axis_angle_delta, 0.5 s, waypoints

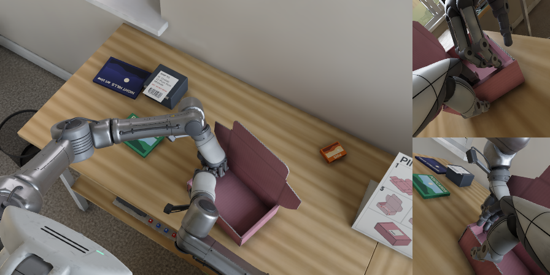R 514 35 83, 14 21 -97, 93 30 20, 46, tips 13 20 134, 25 82 136, 6 82 135, -11 82 131. L 608 42 34, 0 0 -100, 29 96 0, 11, tips 16 -37 134, 25 -64 135, 7 -64 135, -12 -64 131. Base. Camera 57 -236 1323, 44 24 -87, 52 -86 3

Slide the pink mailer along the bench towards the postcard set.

right position: -1.6 -1.3 3.5; rotation: -0.61 0.79 -0.05 1.8; gripper: 4.5; thumb: 0.0 -0.1 0.0; index: -0.1 -0.2 -0.1; middle: 0.0 0.0 0.0; ring: 0.0 0.0 0.0
left position: -0.1 0.6 0.1; rotation: 0.00 0.17 0.99 1.2; gripper: 0.0; thumb: 0.3 -3.1 -1.3; index: -0.3 1.8 -0.7; middle: 0.0 1.1 -0.4; ring: 0.0 0.6 -0.1
